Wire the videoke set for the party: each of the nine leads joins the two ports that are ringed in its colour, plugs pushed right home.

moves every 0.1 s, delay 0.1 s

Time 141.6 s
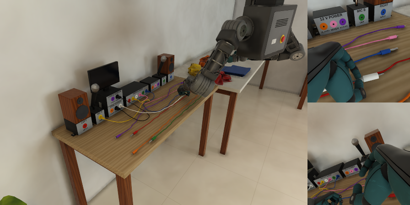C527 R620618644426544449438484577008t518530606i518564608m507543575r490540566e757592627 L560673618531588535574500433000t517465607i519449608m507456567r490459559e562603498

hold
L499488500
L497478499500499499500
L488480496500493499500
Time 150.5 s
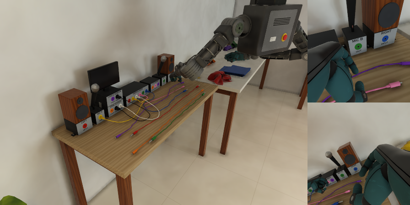C527 R654618672417544467456484588008t518530606i518564608m507543575r490540566e784592625 L553658662531588535575500434008t517470606i518436608m507457574r490460566e554593539

B506488482
hold
hold
hold
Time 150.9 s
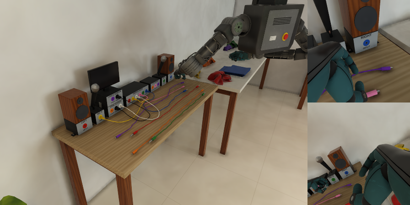C527 R658618674416544469459484590008t518530606i518564608m507543575r490540566e787592624 L557658667532588534573500431008t517470606i518436608m507457574r490460566e555593546

hold
hold
hold
L499510500
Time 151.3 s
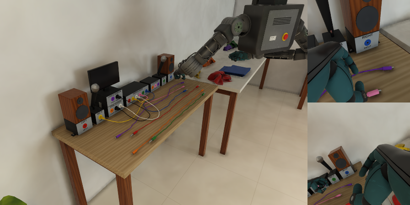C527 R658618675416544469459484590008t518530606i518564608m507543575r490540566e787592624 L557658667532588534573500431008t517470606i518436608m507457574r490460566e555593546

L499521500
L500530499
L500534499
L500531500
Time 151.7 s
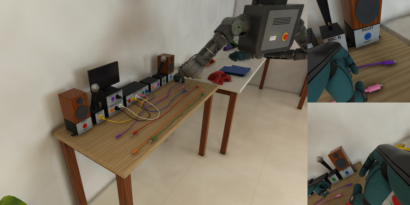C527 R658618675416544469459484590008t518530606i518564608m507543575r490540566e787592624 L557670667532588534573500431008t517470606i518436608m507457574r490460566e559597548

L500522500
L499512500
hold
L500500500
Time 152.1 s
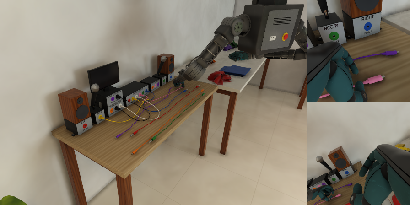C527 R658618675416544469459484590008t518530606i518564608m507543575r490540566e787592624 L556676667532588534573500431008t517470606i518436608m507457574r490460566e561600549

hold
L501501500t500495500i500505500
L505506503
L508512505
L507514505i500505500
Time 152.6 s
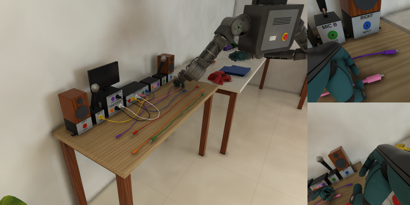C527 R658618675416544469459484590008t518530606i518564608m507543575r490540566e787592624 L558678668532588534573500431002t517465606i518440608m507457574r490460566e563602551

L504512502500501500500i501505500
Lt500499500i501505500
L500502500t500498500i501505500
Lt500497500i501505500
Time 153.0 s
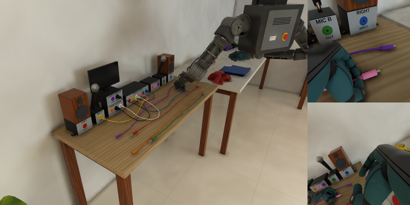C527 R658618675416544469459484590008t518530606i518564608m507543575r490540566e787592624 L559681669533588534572500431000t518464606i519445608m507457574r490460566e565603552

Lt500501500i500501500
Lt500498499i500503498m500500499r500500499
Lt500495498i500505497m500500497r500500497
Lt500495498
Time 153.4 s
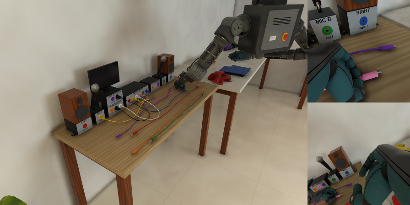C527 R658618675416544469459484590008t518530606i518564608m507543575r490540566e787592624 L559681669533588534572500431000t518464606i519447608m507457573r490460565e565603552

Lm500500497r500500497
L500501499m500500497r500500497
L500498499
L500493500m500500497r500500497
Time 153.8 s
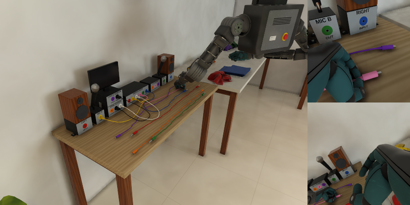C527 R658618675416544469459484590008t518530606i518564608m507543575r490540566e787592624 L559681669533588534572500431000t518464606i519447608m507457569r490460561e564603552

L500487501m500500497r500500497
L500484501t500497499i500503499m500500497r500499498
L500484500m500499498
L500485500m500499500r500499501e492492497
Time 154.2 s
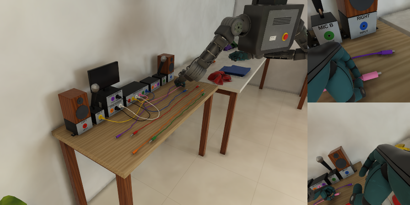C527 R658618675416544469459484590008t518530606i518564608m507543575r490540566e787592624 L559675669532588534572500431000t517464606i519447608m507456566r490459558e563601550

L500490500i501503498m500500501
hold
hold
hold
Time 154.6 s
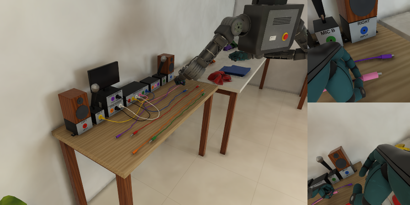C527 R658618675416544469459484590008t518530606i518564608m507543575r490540566e787592624 L559673669533588534572500431000t517464606i519447608m507456567r490459560e561600550

L499489500
L498479499500498500500
L494480496500491499500
L490488492500484499500
